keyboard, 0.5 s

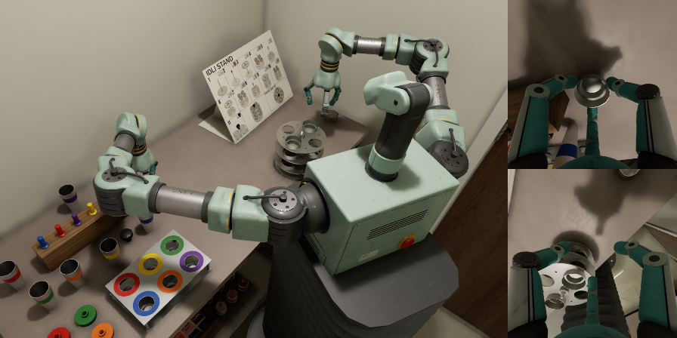R 276 787 1088, 1 100 -1, 85 -2 -52, 73, tips 0 -45 147, 39 22 147, -38 23 146. L -318 925 816, 0 100 0, 44 0 90, 47, tips 0 31 147, 29 -16 146, -27 -16 146. Base. Camera 969, 3 72 70, 100 -4 0

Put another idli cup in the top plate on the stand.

R> d50 f63 w89 q5 l1 L> d80 r33 w37 x14
